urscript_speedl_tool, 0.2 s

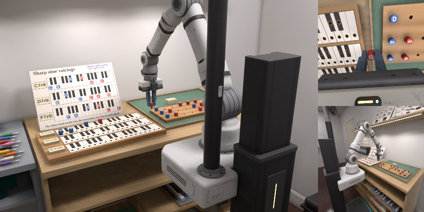R -48 490 1455, 1 100 -1, 87 -1 49, 17. Base. Camera 586, -1 33 94, 100 2 0

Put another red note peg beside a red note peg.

speedl(in_tool([0.036, -0.236, 0.000, 0.00, 0.00, 0.00]), a=5)
rq_move(254)
set_base([0.000, 0.000, 0.00])
